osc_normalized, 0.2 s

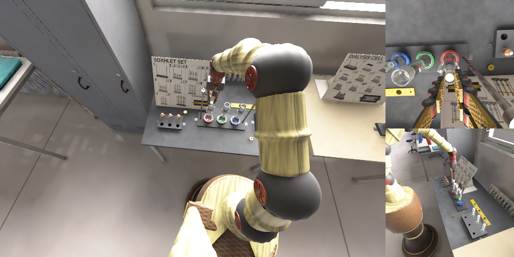R 583 254 980, 0 0 -100, -19 98 0, 19. Base. Camera 36 213 1736, 40 12 -91, 29 -96 0

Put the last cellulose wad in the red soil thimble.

[0.002, -0.002, -0.004, 0.000, 0.000, 0.000, 0.49, 0.000, 0.000, 0.000]
